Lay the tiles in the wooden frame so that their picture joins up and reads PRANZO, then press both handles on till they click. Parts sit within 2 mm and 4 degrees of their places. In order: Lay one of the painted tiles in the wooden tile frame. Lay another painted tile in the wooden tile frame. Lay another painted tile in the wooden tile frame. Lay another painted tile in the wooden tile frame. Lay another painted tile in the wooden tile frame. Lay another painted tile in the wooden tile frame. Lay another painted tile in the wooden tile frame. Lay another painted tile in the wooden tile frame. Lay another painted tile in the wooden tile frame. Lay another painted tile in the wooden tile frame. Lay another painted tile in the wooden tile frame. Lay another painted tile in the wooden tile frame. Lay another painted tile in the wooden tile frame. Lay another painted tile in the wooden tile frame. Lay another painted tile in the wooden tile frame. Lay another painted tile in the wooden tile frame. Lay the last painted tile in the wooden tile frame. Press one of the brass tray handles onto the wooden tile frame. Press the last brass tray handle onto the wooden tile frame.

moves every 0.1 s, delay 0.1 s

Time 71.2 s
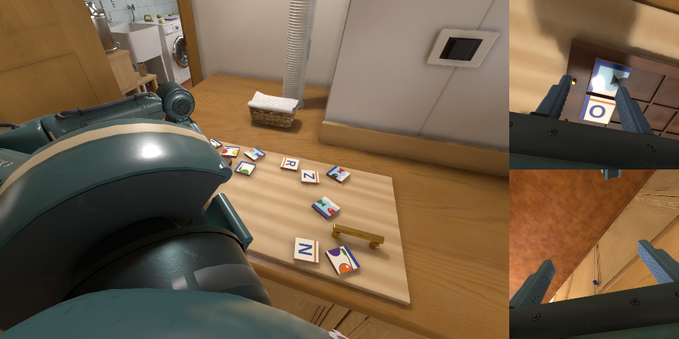C542 R593539202501600500449500586110e590517135 L462603357498600499405499532059e404549310 E560541

L557500491500490500500e527499547
L561499487500489500500e532493550
L560499483500489500500e538490549
L558500479500489500500e543489546
L556500476501488499500e548488541
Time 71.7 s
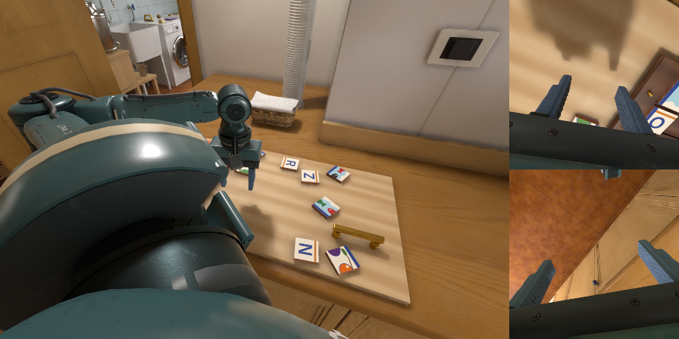C542 R593539202501600500449500586110e590517135 L492603351498600499401498514059e419546336 E560541

L555500471501488499500
L553500468500489499500
L550500463500489500500
L548499461500488500500
L546500457500488499500
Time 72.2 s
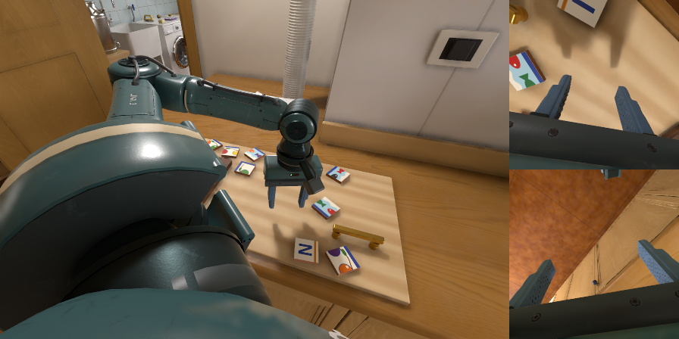C542 R593539202501600500449500586110e589517135 L518603337498600500400498495059e450539356 E560541

L542500456500489499500
L535500460500491499500e560492501
L529500465500492499500e551493497
L520501474500493499500e537497495
L512503482499496500500e524500496
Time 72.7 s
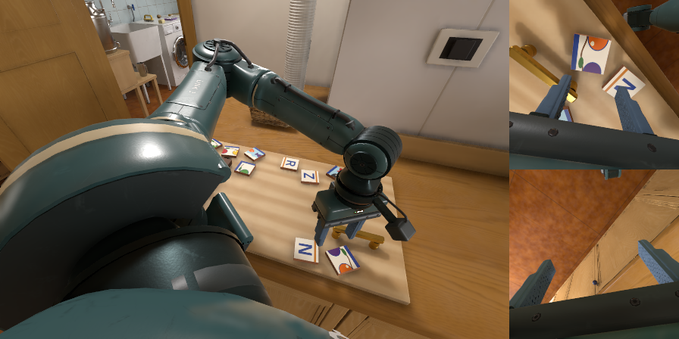C542 R593539202501600500449500586110e589517135 L540603315499600500403499476059e485534360 E560541

L506503491499498500500
hold
hold
hold
hold
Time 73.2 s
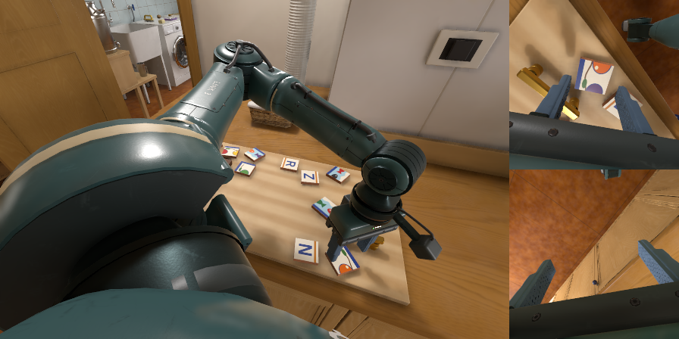C542 R593539202501600500449500586110e589517135 L545604308499600499404499470059e491534358 E560541

L500512500
L500524500
L500522500500501500500
L500513500
L500506500
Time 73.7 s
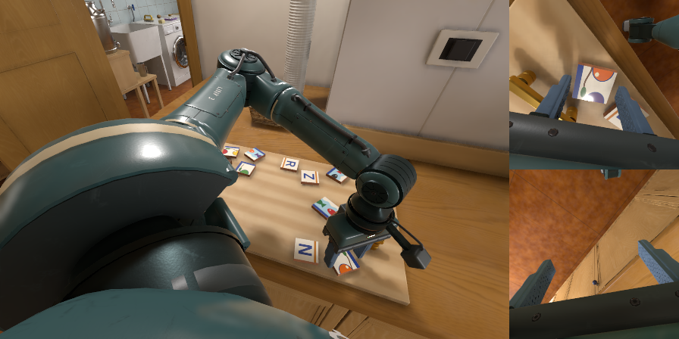C542 R593539202501600500449500586110e589517135 L545611308499600499404499471059e492538358 E560541

hold
hold
L500500500500500500483
hold
hold
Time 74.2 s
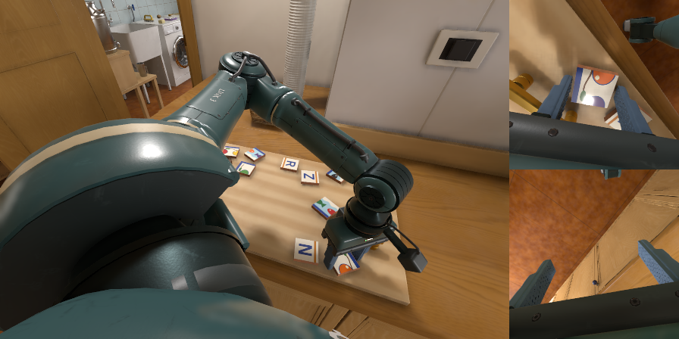C542 R593539202501600500449500586110e589517135 L545613308499600499404499471052e493538358 E560541

hold
hold
hold
L500488500
L499477501
L495473506500498500500
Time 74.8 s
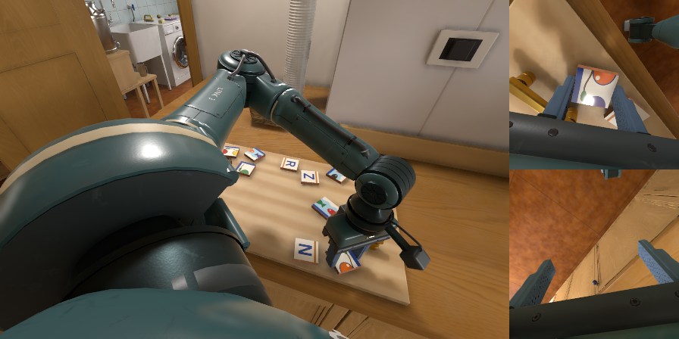C542 R593539202501600500449500586110e589518135 L545610308499600499404499471049e492538358 E560541

L489477512500496500500
L481486522500494500500
L473495531500493500500e452500503
L465500539500491500500e440504499
L459500543501489500500e430510494
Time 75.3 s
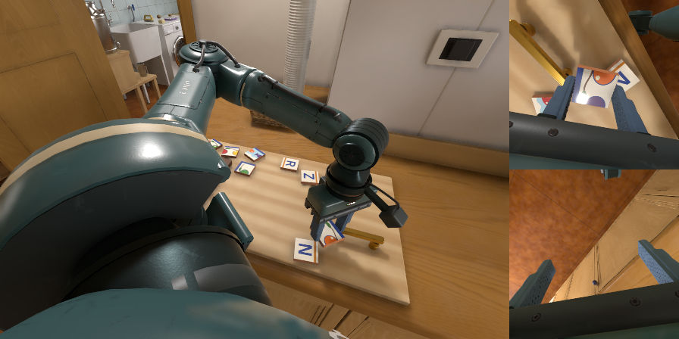C542 R593539202501600500449500586110e589517135 L535602320499600499407499462049e476534360 E560541

L456500545501488501500e429513487
L455500544500488501500
L454501544500488501500
L453500544501487500500
L453500542501488500500
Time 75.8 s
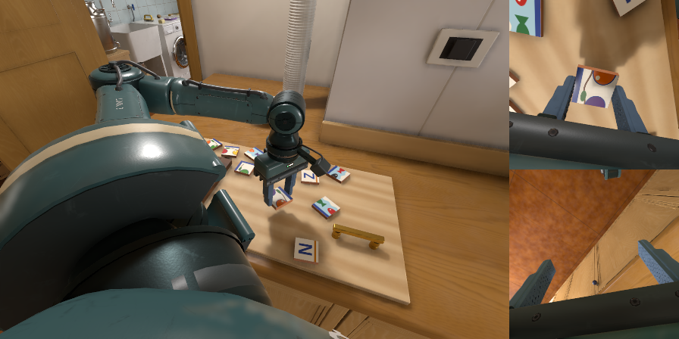C542 R593539202501600500449500586110e589517135 L511601343499600499418499442049e439541351 E560541

L452500541500488501500e461513469
L451500540500488501500e468513470
L451500539501488501500e473510472
L449500539501488501500e477507474
L450500537500488500500e483507478
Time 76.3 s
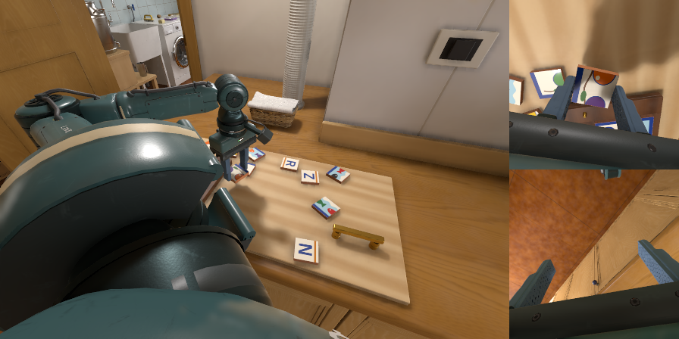C542 R593539202501600500449500586110e590517135 L484601365499600499434499425049e418548334 E560541

L449500535500488500500
L448500534501488500500
L447500533501488501500
L448500532501488501500e495502492
L453503528500490500500e498504496
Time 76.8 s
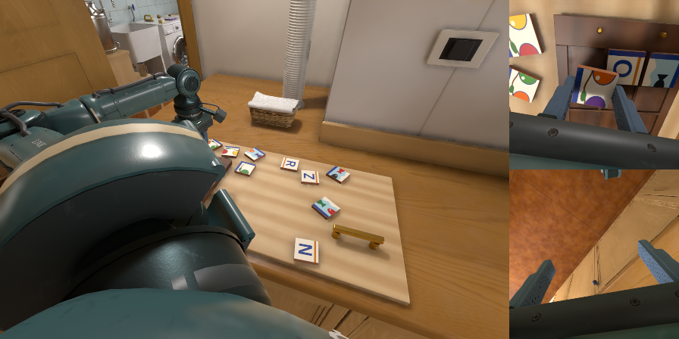C542 R593539202501600500449500586110e590517135 L455602383499600499452499412049e411550324 E560541

L460506522500492500500
L471507516501493501500
L481507511501495501500
L491504506
hold
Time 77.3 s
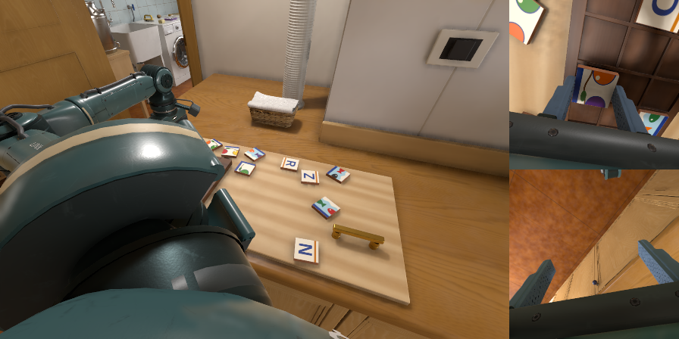C542 R593539202501600500449500586110e589517135 L438605392499600499464499407049e410550323 E560541

hold
L501500500
hold
hold
L500504500
L500509500
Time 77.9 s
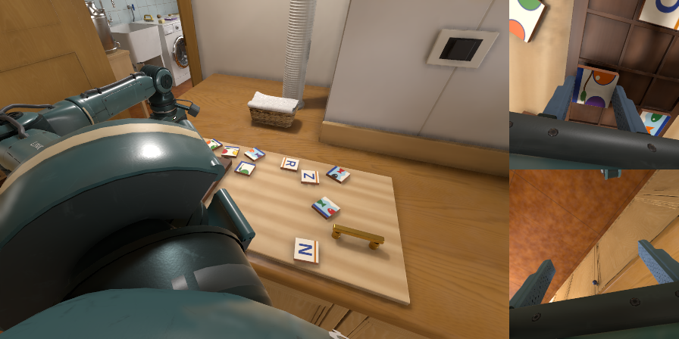C542 R593539202501600500449500586110e589517135 L438605393499600499464499407049e410550323 E560541

L500509500
L500507500
L500504500
L500502500500500500510
hold
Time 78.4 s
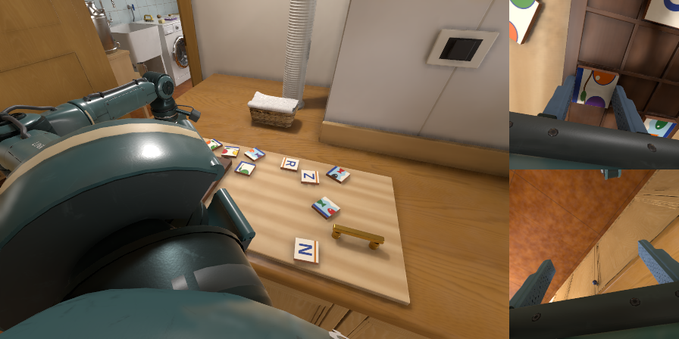C542 R593539202501600500449500586110e590517135 L438609393499600499464499407049e410551323 E560541

L500500500
hold
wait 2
L500491500
L501482500
L507484500500501500500
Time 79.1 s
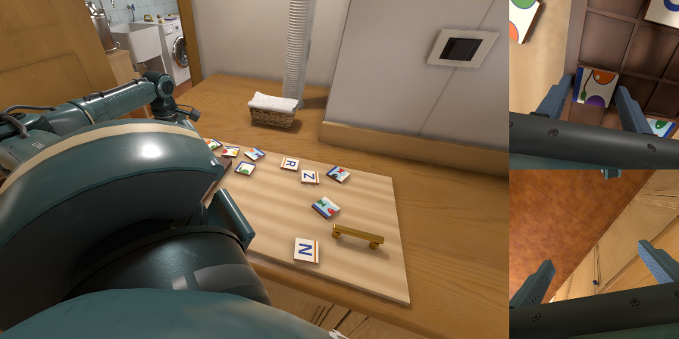C542 R593539202501600500449500586110e590517135 L438607393499600500464499407059e410550323 E560541

L515492501500503500500
L527498503500506500500e508501512
L537500503500509500500e512501517
L547499504500511500500e516497522
L552500505500512500500e521493527
